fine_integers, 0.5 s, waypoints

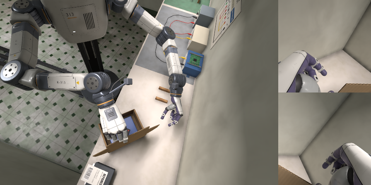R 753 -8 1166, 42 2 -91, 91 3 42, 21, tips 14 22 125, 15 71 126, 6 44 74, -10 40 66, -21 39 60. L 751 242 1007, 30 -76 -57, -93 -37 0, 21, tips 15 -21 124, 15 -72 126, 7 -43 74, -10 -40 66, -21 -39 60. Base. Camera 831 -33 1720, -36 26 -90, 39 91 10
75294,-756,116551,19522,20161,4546,2068,1444,2178,12464,1501,7132,12560,613,4360,7429,-1016,4014,6586,-2137,3884,5955,75131,24214,100693,19834,-13466,10387,2138,1504,-2138,12441,1495,-7218,12559,653,-4333,7435,-970,-3988,6636,-2143,-3892,6008,0,0,0

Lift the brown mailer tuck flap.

76102,-616,112156,19538,20161,4554,1041,1514,2966,12384,1550,6421,12482,581,4365,7393,-1025,4021,6601,-2123,3885,5898,75108,24243,100620,19861,-13478,10377,2100,1538,-2172,12404,1462,-7192,12576,649,-4336,7449,-970,-3987,6644,-2125,-3894,6017,1,1,-1
